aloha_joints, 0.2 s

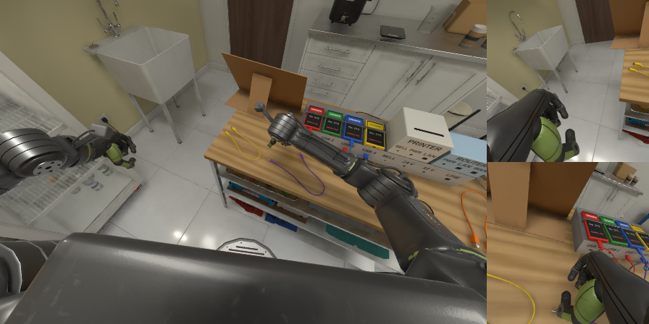R joints 54 21 -66 98 21 -97 106, 532 -66 92, 11 24 -96, 76 -64 -7, 10, tips 17 29 106, 18 64 108, 7 43 74, -10 40 66, -21 39 60. L joints 99 110 -103 142 57 -60 70, 331 371 196, 10 -23 -97, -91 -42 0, 10, tips 18 -29 107, 18 -65 108, 6 -43 74, -10 -40 66, -22 -39 60. Torso joints 468. Base. Head 7 57. Camera 92 10 603, 54 7 -84, 12 -99 0
[1.726, 1.922, -1.801, 2.483, 0.994, -1.050, 1.221, 0.10, 0.018, -0.029, 0.107, 0.018, -0.065, 0.108, 0.006, -0.043, 0.074, -0.010, -0.040, 0.066, -0.022, -0.039, 0.060, 0.936, 0.367, -1.151, 1.715, 0.373, -1.700, 1.845, 0.10, 0.017, 0.029, 0.106, 0.018, 0.064, 0.108, 0.007, 0.043, 0.074, -0.010, 0.040, 0.066, -0.021, 0.039, 0.060, 0.468, 0.000, 0.000, 0.000, 0.122, 0.992]

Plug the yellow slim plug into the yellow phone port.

[1.726, 1.923, -1.801, 2.485, 0.994, -1.050, 1.222, 0.11, 0.018, -0.029, 0.107, 0.018, -0.065, 0.108, 0.006, -0.043, 0.074, -0.010, -0.040, 0.067, -0.021, -0.039, 0.060, 0.980, 0.198, -1.195, 1.475, 0.334, -1.658, 1.835, 0.10, 0.017, 0.029, 0.106, 0.017, 0.065, 0.107, 0.007, 0.043, 0.074, -0.010, 0.040, 0.066, -0.021, 0.039, 0.060, 0.468, 0.000, 0.000, 0.000, 0.122, 0.991]
